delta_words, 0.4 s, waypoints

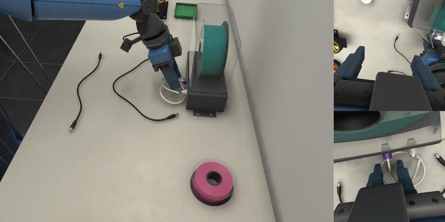R 44 461 545, 39 92 -3, -6 0 -100, 30. L 55 263 717, 0 100 0, -6 0 -100, 94. Camera 1297, 4 73 68, 100 -5 0

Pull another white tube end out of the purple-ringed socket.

R right 0 tipaway 0 close 30 L right 0
